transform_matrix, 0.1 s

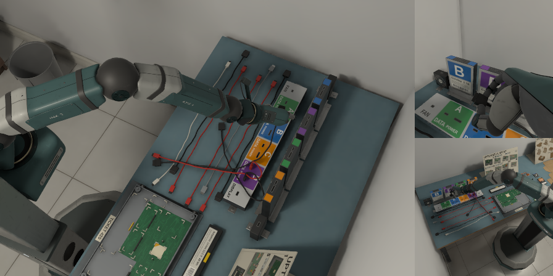R 519 -602 122, 57 -3 -82, -4 -100 1, 9, tips 17 30 107, 18 63 108, 6 45 63. Base. Camera -211 -755 1431, 39 23 -89, 38 -92 -7
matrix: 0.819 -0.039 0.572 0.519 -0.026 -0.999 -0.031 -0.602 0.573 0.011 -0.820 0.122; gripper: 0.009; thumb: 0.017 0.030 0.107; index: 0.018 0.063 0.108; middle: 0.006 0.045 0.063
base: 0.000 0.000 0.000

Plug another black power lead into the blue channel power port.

matrix: 0.863 -0.012 0.505 0.504 -0.002 -1.000 -0.021 -0.627 0.505 0.017 -0.863 0.161; gripper: 0.000; thumb: 0.017 0.034 0.104; index: 0.018 0.056 0.105
